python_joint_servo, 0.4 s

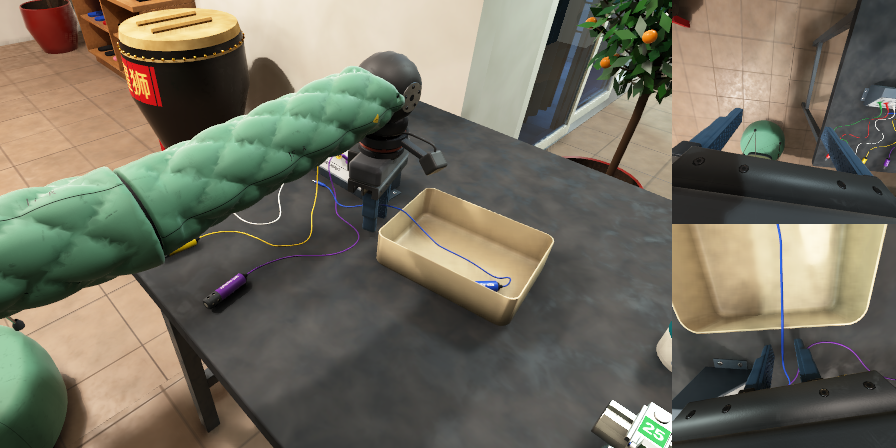R joints 57 59 -50 73 71 -95 72, 847 -668 21, 0 0 -100, -91 -42 0, 29. L joints 100 17 -86 80 98 -98 64, 853 -66 309, 0 0 -100, 0 -100 0, 110. Torso joints 607. Camera 463 -1072 455, 47 62 -63, 80 -60 1
right.servo_j([0.987, 1.025, -0.866, 1.267, 1.232, -1.653, 1.262])
right.gripper.move(0.029)
left.servo_j([1.744, 0.297, -1.506, 1.397, 1.708, -1.707, 1.116])
left.gripper.move(0.110)
torso.move(0.607)

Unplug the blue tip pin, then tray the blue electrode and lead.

right.servo_j([0.988, 1.025, -0.866, 1.269, 1.232, -1.655, 1.263])
right.gripper.move(0.000)
